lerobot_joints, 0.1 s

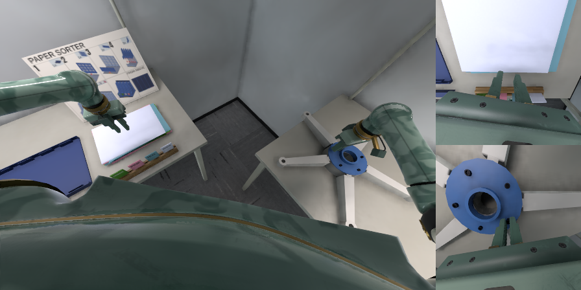R joints 34 45 -27 79 87 -112 -158, 473 -426 72, 0 0 -100, -41 91 0, 8. L joints 68 82 -87 107 102 -80 -98, 366 454 128, 0 0 -100, 53 -85 0, 24. Torso joints 380. Base. Camera 114 12 617, 45 9 -89, 19 -98 0
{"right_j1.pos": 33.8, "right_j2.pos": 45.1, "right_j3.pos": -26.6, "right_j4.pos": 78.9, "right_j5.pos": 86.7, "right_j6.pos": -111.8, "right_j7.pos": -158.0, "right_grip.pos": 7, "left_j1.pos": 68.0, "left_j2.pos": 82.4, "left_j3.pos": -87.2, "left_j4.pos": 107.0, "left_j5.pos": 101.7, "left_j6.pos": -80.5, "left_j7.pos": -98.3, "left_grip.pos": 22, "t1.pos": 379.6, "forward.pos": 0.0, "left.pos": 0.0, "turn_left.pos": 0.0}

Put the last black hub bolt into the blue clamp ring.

{"right_j1.pos": 33.7, "right_j2.pos": 44.8, "right_j3.pos": -26.7, "right_j4.pos": 78.3, "right_j5.pos": 86.1, "right_j6.pos": -111.2, "right_j7.pos": -158.6, "right_grip.pos": 0, "left_j1.pos": 68.0, "left_j2.pos": 82.4, "left_j3.pos": -87.2, "left_j4.pos": 107.0, "left_j5.pos": 101.7, "left_j6.pos": -80.5, "left_j7.pos": -98.3, "left_grip.pos": 22, "t1.pos": 379.6, "forward.pos": 0.0, "left.pos": 0.1, "turn_left.pos": 0.0}
